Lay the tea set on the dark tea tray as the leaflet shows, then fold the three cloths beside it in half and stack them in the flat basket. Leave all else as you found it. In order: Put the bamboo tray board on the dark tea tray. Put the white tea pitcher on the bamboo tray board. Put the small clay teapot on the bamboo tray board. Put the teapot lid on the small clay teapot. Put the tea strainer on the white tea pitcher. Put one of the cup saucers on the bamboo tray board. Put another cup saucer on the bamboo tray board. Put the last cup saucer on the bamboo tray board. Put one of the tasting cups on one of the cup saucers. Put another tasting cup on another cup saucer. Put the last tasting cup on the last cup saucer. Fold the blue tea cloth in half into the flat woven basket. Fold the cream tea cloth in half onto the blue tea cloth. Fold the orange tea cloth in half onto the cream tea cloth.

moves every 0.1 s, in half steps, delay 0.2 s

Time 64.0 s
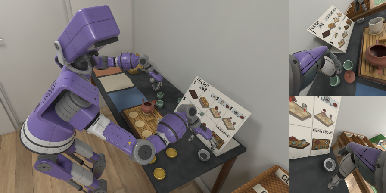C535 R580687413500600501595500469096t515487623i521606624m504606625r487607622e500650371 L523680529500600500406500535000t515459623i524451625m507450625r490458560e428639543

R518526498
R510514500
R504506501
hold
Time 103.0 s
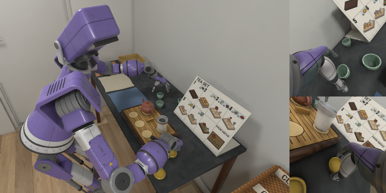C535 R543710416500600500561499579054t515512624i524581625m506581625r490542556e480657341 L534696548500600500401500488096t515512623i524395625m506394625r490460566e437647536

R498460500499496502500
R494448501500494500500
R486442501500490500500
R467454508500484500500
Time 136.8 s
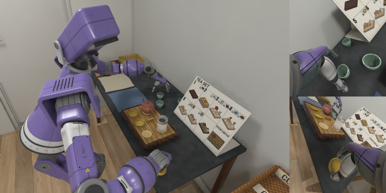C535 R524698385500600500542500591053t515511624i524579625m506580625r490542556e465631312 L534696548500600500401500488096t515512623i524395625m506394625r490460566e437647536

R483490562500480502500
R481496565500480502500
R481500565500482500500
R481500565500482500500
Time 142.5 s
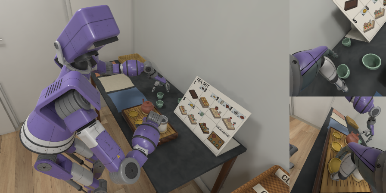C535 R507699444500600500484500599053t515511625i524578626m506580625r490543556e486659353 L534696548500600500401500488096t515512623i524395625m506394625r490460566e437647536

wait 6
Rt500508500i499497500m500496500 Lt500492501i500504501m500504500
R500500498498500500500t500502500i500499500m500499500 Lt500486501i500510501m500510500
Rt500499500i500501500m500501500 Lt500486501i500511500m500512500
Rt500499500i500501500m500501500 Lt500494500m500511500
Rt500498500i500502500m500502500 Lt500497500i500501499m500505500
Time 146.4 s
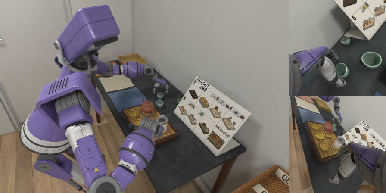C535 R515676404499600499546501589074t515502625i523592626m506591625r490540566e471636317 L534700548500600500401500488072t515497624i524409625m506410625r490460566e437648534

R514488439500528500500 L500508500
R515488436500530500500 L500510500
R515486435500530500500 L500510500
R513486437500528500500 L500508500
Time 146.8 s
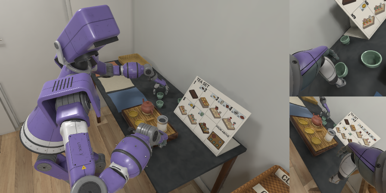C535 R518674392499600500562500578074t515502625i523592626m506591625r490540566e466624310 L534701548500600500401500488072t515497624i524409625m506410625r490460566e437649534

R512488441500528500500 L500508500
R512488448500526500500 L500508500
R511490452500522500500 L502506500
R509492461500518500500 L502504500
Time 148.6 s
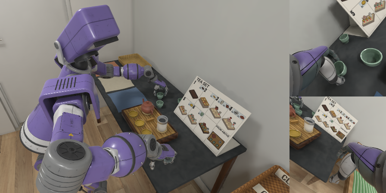C535 R522669371499600500585500553074t515502625i523592626m506591625r490540566e460585307 L534704548500600500401500488055t515488624i524418625m506418625r490460566e438650533

Lt500496500i500505500m500505500
Lt500496500i500505500m501505500
Lt500499500i500501500m501500500
Lt500494499i500502499m500502499r500500499
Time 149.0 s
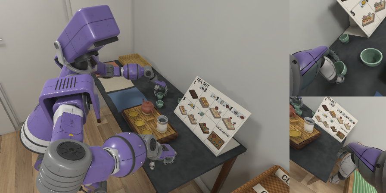C535 R522669371499600500585500553074t515502625i523592626m506591625r490540566e460585307 L534704548500600500401500488047t515485624i524423625m506423625r490460566e438650533

Lt501489499i500503500m500503499r500500497
Lt501488499i499505500m500505499
Lt501488499i499506500m500506499r500500497
Li499507499m500507499r500500497
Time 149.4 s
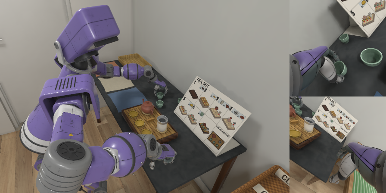C535 R522669371499600500585500553074t515502625i523592626m506591625r490540566e460585307 L534704548500600500401500488045t515483624i524423625m506424625r490460564e438650533

hold
Lr500500497
hold
L500494500t501488498r500499497
L500484500500502500500
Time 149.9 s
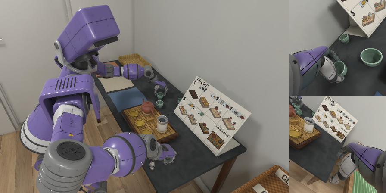C535 R522669371499600500585500553074t515502625i523592626m506591625r490540566e460585307 L534704548500600500401500488044t515484625i524424626m506424625r490460560e438650533

L500470500502504500500
L498458499500506500500r500499499
L493444498500508500500
L486436495500510500500
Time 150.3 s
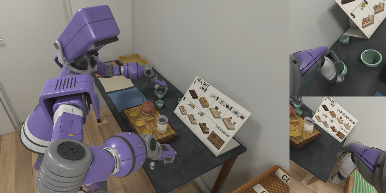C535 R522669371499600500585500553074t515502625i523592626m506591625r490540566e460585307 L534701548500600500401500489044t515484624i524424626m506424626r490459557e437649534

L469446485500514500500r500499499
L450462471500520500500
L436480465500522500500
L431494464498522500500
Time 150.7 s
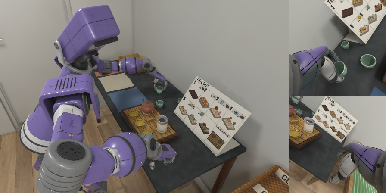C535 R522669371499600500585500553074t515502625i523592626m506591625r490540566e460585307 L529688545500600501400500499044t515484624i524424626m506424626r490457556e429643540

L429500464498522500500
L429502462498522500500
L429502462499522502500
L427502463499522502500
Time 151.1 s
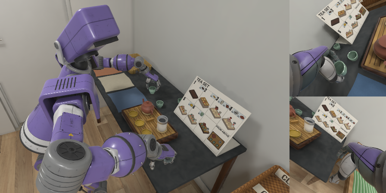C535 R522669371499600500585500553074t515502625i523592626m506591625r490540566e460585307 L516686538501600501401501513044t515484624i524424626m506424626r490457556e418639544

L429500462498522500500
L429500464498520500500e461396524
L441500463498520500500e503348530
L451500467498518500500e538330519
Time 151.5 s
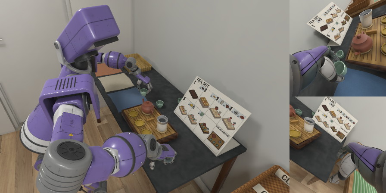C535 R522669371499600500585500553074t515502625i523592626m506591625r490540566e460585307 L500686530501600501404500530044t515484624i524424626m506424626r490457556e405627548

L455500478500512500500e534372504
R500500500 L452502473500514502500e524416496
L445500460498518500500
L448500447498520500500
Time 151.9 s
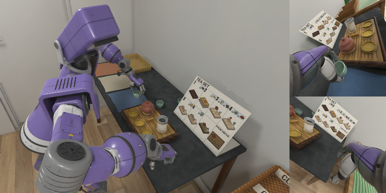C535 R522670371499600500585501553074t515502625i523592626m506591625r490540566e460585307 L488686523501600501410500543044t515484624i524424625m506424626r490457556e410592551

L461500434500520502500
L479500425500520502500
L499500420498516500500
L515502420498512500500
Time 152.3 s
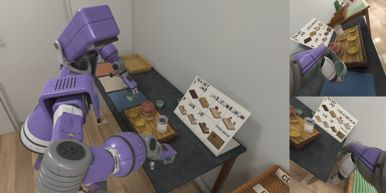C535 R522669371499600500585500553074t515502625i523592626m506591625r490540566e460585307 L478686511500600501417500555044t515484624i524424625m506424626r490457556e409590551

L527500425500508500500
L534500428500508500500e489674474
L538498431500508500500
L540500428500506500500
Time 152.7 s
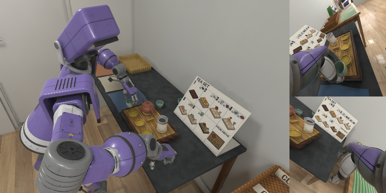C535 R522669371499600500585500553074t515502625i523592626m506591625r490540566e460585307 L481686494500600500422500562044t515484624i524424625m506424626r490457556e404622549

L538500429500506500500
L536498429500506500500
L537498427500508500500
L538500429500506498500
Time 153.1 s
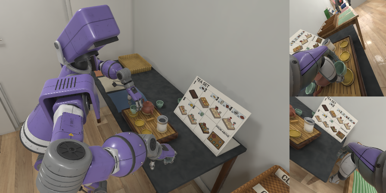C535 R522669371499600500585501553074t515502625i523592626m506591625r490540566e460585307 L488686481500600500425500566044t515484624i524424625m506424626r490457556e412641542

L538500429500506498500
L536500429500506500500
L538500429500506500500
L538500431500506500500
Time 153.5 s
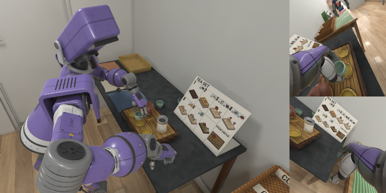C535 R522669371499600500585501553074t515502625i523592626m506591625r490540566e460585307 L496686465500600500428500569044t515484624i524424625m506424626r490457556e427655531

L534500432500506500500
L529502441500506498500
L524510455500504498500
L516516473
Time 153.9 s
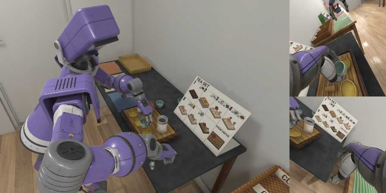C535 R522669371499600500585501553074t515502625i523592626m506591625r490540566e460585307 L504686450500600500431500573044t515484624i524424625m506424626r490457556e441662519

L505518488498502500500
L501514498
hold
hold
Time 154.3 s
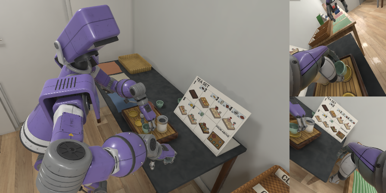C535 R522669371499600500585500553074t515502625i523592626m506591625r490540566e460585307 L508689443500600500433500574044t515484624i524424625m506424626r490457556e445664513

hold
L500502500
L500504500
L500506500502500500500
L500508500
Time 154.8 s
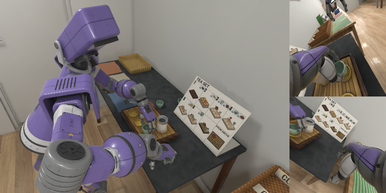C535 R522669371499600500585500553074t515502625i523592626m506591625r490540566e460585307 L508690443500600500433500574044t515484624i524424625m506424626r490457556e444665513

L500508500
L500506500
L500506500
L500508500
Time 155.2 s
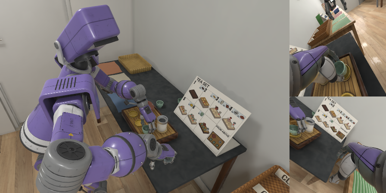C535 R522669371499600500585500553074t515502625i523592626m506591625r490540566e460585307 L508692443500600500433500574044t515484624i524424625m506424626r490457556e444665513

L500508500
L500500500
hold
L500500500
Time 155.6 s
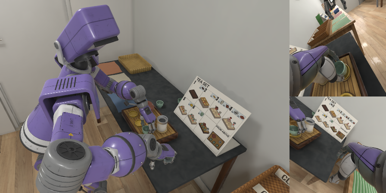C535 R522669371499600500585500553074t515502625i523592626m506591625r490540566e460585307 L508693443500600500433500575044t515484624i524424625m506425625r490457556e443665513

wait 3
Lt501489499i500505500m499505499
Lt500496500i500502500m500502500
Lt500501500i500499500m500499500
Lt500501500
Lt500502500i500498500m500498500
Lt500502500i500498500m500498500
Lt500504500i500495500m500495500
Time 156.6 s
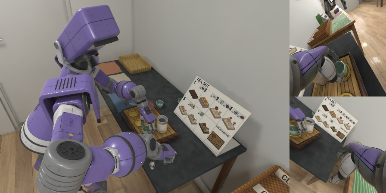C535 R522669371499600500585500553074t515502625i523592626m506591625r490540566e460585307 L508693443500600500433500574049t515486625i524422626m506423626r490457556e444665513

Lt500509500i500490500m500490500r500502505
Lm500490500r500501505
Lr500501505
Lt500502500r500501505
Lr500501505
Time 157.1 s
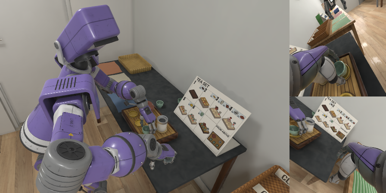C535 R522669371499600500585500553074t515502625i523592626m506591625r490540566e460585307 L508693443500600500433500574066t515494625i524413626m506413626r490459560e444665513

Lr500501504
hold
hold
hold
hold
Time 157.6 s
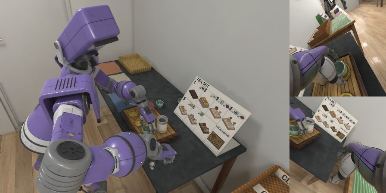C535 R522669371499600500585500553074t515502625i523592626m506591625r490540566e460585307 L508693443500600500433500574068t515495625i524412626m506411626r490460566e444665513

L500488500
L499472502
L493460514500498500500
L485458531
L471468550500496500500
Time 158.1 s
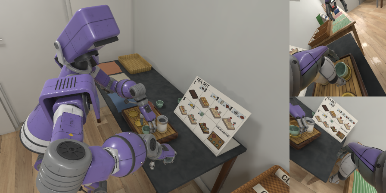C535 R522669371499600500585500553074t515502625i523592626m506591625r490540566e460585307 L508689443500600500433500574068t515495625i524412626m506411626r490460566e445665513

L462488569500494500500
L458498579498492500500
L457500583500492502500
L458502579500492502500
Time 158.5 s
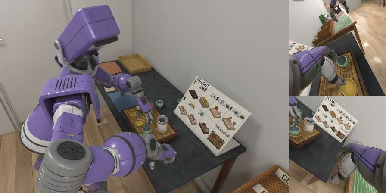C535 R522669371499600500585500553074t515502625i523592626m506591625r490540566e460585307 L500683458501600500430501571068t515495625i524412626m506411626r490460566e434659526

L458502579500492500500
L458500579500494500500
L458500581500494502500
L458502581500492502500
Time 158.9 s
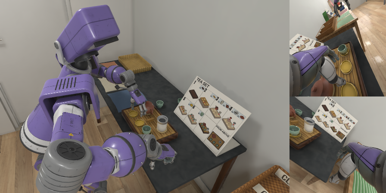C535 R522669371499600500585500553074t515502625i523592626m506591625r490540566e460585307 L492683473501600500426501567068t515495625i524412626m506411626r490460566e421651536

L456502581500492500500
L461500574500494500500
L467500566500494500500
Re500502500 L470500563500494500500e525320518
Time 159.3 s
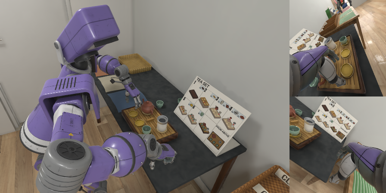C535 R522669371499600500585500553074t515502625i523592626m506591625r490540566e460585307 L483684490500600500423500563069t515495625i524412626m506411626r490460566e406628547

L475500572500492502500e535340500
L486500584500488500500e542366487
L505502577500488500500e542414487
L523502568502488500500e505486497
